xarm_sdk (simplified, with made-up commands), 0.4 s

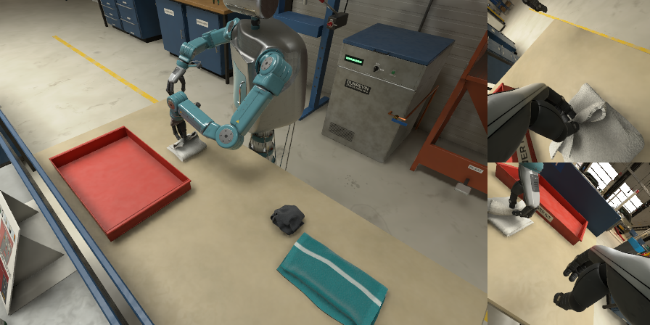R 402 -226 952, 0 0 -100, 90 43 0, 35, tips 15 22 124, 21 72 126, 4 72 125. L 426 66 870, -15 30 -94, -42 84 34, 4, tips 16 -38 123, 21 -57 125, 4 -58 124. Base. Camera 467 1161 1675, -22 -71 -67, -96 29 1
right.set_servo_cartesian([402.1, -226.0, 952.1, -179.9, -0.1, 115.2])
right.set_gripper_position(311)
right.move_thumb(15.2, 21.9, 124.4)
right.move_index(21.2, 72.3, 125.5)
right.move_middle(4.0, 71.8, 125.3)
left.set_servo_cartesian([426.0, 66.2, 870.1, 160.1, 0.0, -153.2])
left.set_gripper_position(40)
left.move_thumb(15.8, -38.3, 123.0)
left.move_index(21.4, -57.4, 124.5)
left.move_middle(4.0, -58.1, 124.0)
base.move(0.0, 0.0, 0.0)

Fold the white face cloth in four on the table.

right.set_servo_cartesian([402.0, -226.0, 952.0, -179.9, -0.1, 115.2])
right.set_gripper_position(315)
right.move_thumb(15.2, 22.0, 124.4)
right.move_index(21.1, 71.9, 125.8)
right.move_middle(4.0, 72.0, 125.4)
left.set_servo_cartesian([434.9, 48.5, 851.2, 158.0, 0.0, -153.7])
left.set_gripper_position(0)
left.move_thumb(14.8, -38.4, 123.0)
left.move_index(20.4, -57.4, 124.5)
left.move_middle(4.0, -60.2, 125.0)
